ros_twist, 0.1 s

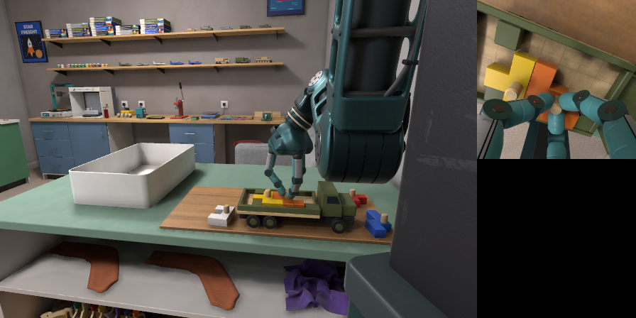R 409 -45 89, -1 1 -100, -48 -88 0, 8, tips 0 -13 152, 10 6 152, -11 6 152. Base. Camera -162 183 329, 95 -18 -26, -19 -98 -1

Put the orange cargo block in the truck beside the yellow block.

twist: {linear: {x: 0.000, y: 0.000, z: 0.000}, angular: {x: 0.00, y: 0.00, z: 0.00}}
gripper: {position: 0.008}
thumb: {thumb_x: 0.000, thumb_y: -0.056, thumb_z: 0.020}
index: {index_x: 0.066, index_y: 0.031, index_z: 0.031}
middle: {middle_x: -0.066, middle_y: 0.031, middle_z: 0.030}
cmd_vel: {linear: {x: 0.000, y: 0.000}, angular: {z: 0.00}}
